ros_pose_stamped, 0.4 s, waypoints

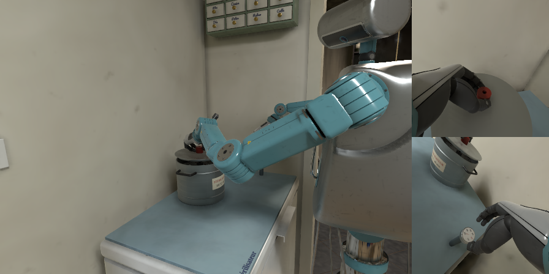R 517 -414 177, 0 1 -100, 87 49 0, 54, tips 15 12 124, 24 81 126, 6 81 126. L 647 -20 241, 16 -71 -69, -98 -21 0, 27, tips 15 -25 124, 21 -67 125, 4 -67 125. Base. Camera -12 837 504, 57 -80 -19, -81 -58 -4
right_pose: {position: {x: 0.5171, y: -0.4141, z: 0.1774}, orientation: {x: -0.504, y: -0.864, z: -0.002, w: 0.002}}
right_gripper: {position: 0.0542}
right_thumb: {thumb_x: 0.0147, thumb_y: 0.0122, thumb_z: 0.1245}
right_index: {index_x: 0.0243, index_y: 0.0812, index_z: 0.1256}
right_middle: {middle_x: 0.0064, middle_y: 0.0815, middle_z: 0.1257}
left_pose: {position: {x: 0.6468, y: -0.0196, z: 0.2408}, orientation: {x: 0.715, y: -0.576, z: 0.309, w: 0.247}}
left_gripper: {position: 0.0271}
left_thumb: {thumb_x: 0.0147, thumb_y: -0.0253, thumb_z: 0.1244}
left_index: {index_x: 0.0208, index_y: -0.0674, index_z: 0.1251}
left_middle: {middle_x: 0.0036, middle_y: -0.0675, middle_z: 0.1254}
base: {forward: 0.0000, left: 0.0000, turn_left: 0.000}

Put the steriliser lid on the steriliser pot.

right_pose: {position: {x: 0.5167, y: -0.4144, z: 0.1777}, orientation: {x: -0.504, y: -0.864, z: -0.002, w: 0.002}}
right_gripper: {position: 0.0541}
right_thumb: {thumb_x: 0.0147, thumb_y: 0.0123, thumb_z: 0.1245}
right_index: {index_x: 0.0243, index_y: 0.0814, index_z: 0.1256}
right_middle: {middle_x: 0.0064, middle_y: 0.0813, middle_z: 0.1257}
left_pose: {position: {x: 0.6463, y: -0.0176, z: 0.2222}, orientation: {x: 0.716, y: -0.574, z: 0.306, w: 0.252}}
left_gripper: {position: 0.0126}
left_thumb: {thumb_x: 0.0183, thumb_y: -0.0516, thumb_z: 0.1162}
left_index: {index_x: 0.0203, index_y: -0.0501, index_z: 0.1195}
left_middle: {middle_x: 0.0041, middle_y: -0.0574, middle_z: 0.1217}
base: {forward: 0.0001, left: -0.0001, turn_left: 0.000}
